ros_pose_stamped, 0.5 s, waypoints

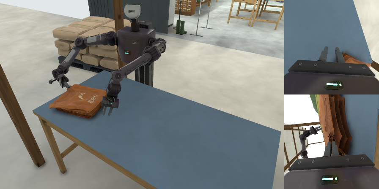R 506 -412 74, 35 91 -24, -9 -22 -97, 3. L 685 92 101, 20 -28 -94, 55 -77 34, 25. Base. Camera 1504 756 962, -74 -36 -57, -43 90 -1
right_pose: {position: {x: 0.5064, y: -0.4117, z: 0.0745}, orientation: {x: -0.773, y: 0.144, z: -0.113, w: 0.607}}
right_gripper: {position: 0.0029}
left_pose: {position: {x: 0.6849, y: 0.0921, z: 0.1008}, orientation: {x: 0.938, y: 0.300, z: 0.053, w: 0.165}}
left_gripper: {position: 0.0255}
base: {forward: 0.0000, left: 0.0000, turn_left: 0.000}

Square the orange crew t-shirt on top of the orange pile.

right_pose: {position: {x: 0.5204, y: -0.4094, z: 0.0756}, orientation: {x: -0.767, y: 0.128, z: -0.104, w: 0.620}}
right_gripper: {position: 0.0002}
left_pose: {position: {x: 0.6848, y: 0.0920, z: 0.1008}, orientation: {x: 0.938, y: 0.300, z: 0.053, w: 0.166}}
base: {forward: 0.0000, left: 0.0001, turn_left: 0.000}
